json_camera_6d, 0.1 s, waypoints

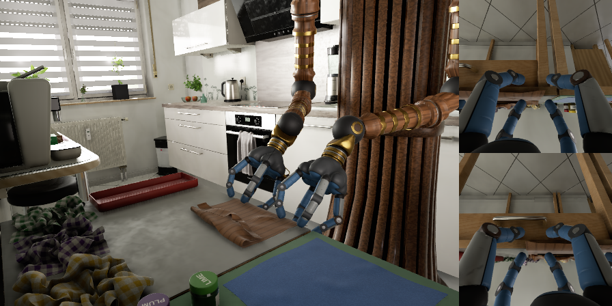R 47 139 933, -53 81 -25, -1 -30 -95, 68, tips 0 -44 179, 43 0 179, 0 44 179, -43 0 179. L 171 169 768, -53 81 -26, 85 50 -16, 68, tips 0 44 179, 43 0 179, 0 -44 179, -44 0 179. Base. Camera 1100, -5 -97 -22
{"right": {"position": [0.047, 0.139, 0.933], "rotation": [0.850, 0.500, -0.164, -0.009, -0.298, -0.955], "gripper": 0.068, "thumb": [0.000, -0.044, 0.179], "index": [0.043, 0.000, 0.179], "middle": [0.000, 0.044, 0.179], "ring": [-0.043, 0.000, 0.179]}, "left": {"position": [0.171, 0.169, 0.768], "rotation": [0.004, 0.304, 0.953, 0.850, 0.500, -0.163], "gripper": 0.068, "thumb": [0.000, 0.044, 0.179], "index": [0.043, 0.000, 0.179], "middle": [0.000, -0.044, 0.179], "ring": [-0.044, 0.000, 0.179]}, "base": [0.000, 0.000, 0.000]}

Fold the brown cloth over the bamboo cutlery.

{"right": {"position": [0.041, 0.140, 0.928], "rotation": [0.850, 0.501, -0.164, -0.009, -0.297, -0.955], "gripper": 0.070, "thumb": [0.000, -0.044, 0.179], "index": [0.044, 0.000, 0.179], "middle": [0.000, 0.044, 0.179], "ring": [-0.044, 0.000, 0.179]}, "left": {"position": [0.165, 0.170, 0.764], "rotation": [0.004, 0.304, 0.953, 0.850, 0.501, -0.163], "gripper": 0.069, "thumb": [0.000, 0.045, 0.179], "index": [0.043, 0.000, 0.179], "middle": [0.000, -0.044, 0.179], "ring": [-0.044, 0.000, 0.179]}, "base": [0.001, 0.000, 0.000]}
